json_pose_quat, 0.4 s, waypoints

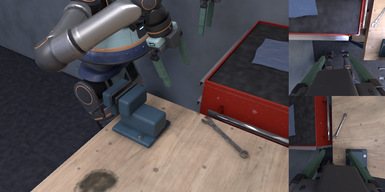R 435 -338 202, 27 28 -92, -21 -92 -34, 80. L 411 -13 206, 0 0 -100, 0 -100 0, 80. Camera 656 -945 597, -38 71 -60, 88 47 0
{"right": {"position": [0.435, -0.338, 0.202], "rotation": [0.158, -0.973, 0.126, -0.116], "gripper": 0.080}, "left": {"position": [0.411, -0.013, 0.206], "rotation": [0.000, 1.000, 0.001, 0.000], "gripper": 0.080}}

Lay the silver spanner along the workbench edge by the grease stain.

{"right": {"position": [0.454, -0.336, 0.195], "rotation": [0.138, -0.973, 0.141, -0.116], "gripper": 0.040}}
